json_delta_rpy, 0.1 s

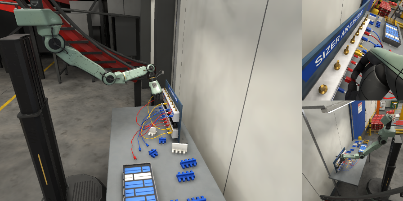R 779 109 193, 29 16 -94, -6 -98 -19, 0, tips 22 42 129, 25 67 131, 8 54 76, -14 52 67. Base. Camera 387 -1327 885, 19 88 -43, 98 -21 1

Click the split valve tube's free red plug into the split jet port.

{"arm": {"position": {"x": 0.8, "y": 0.7, "z": 0.8}, "rotation": {"roll": 0.2, "pitch": 1.0, "yaw": -1.0}, "thumb": {"thumb_x": 1.0, "thumb_y": 4.1, "thumb_z": -2.0}, "index": {"index_x": 1.2, "index_y": -3.0, "index_z": -2.0}}}
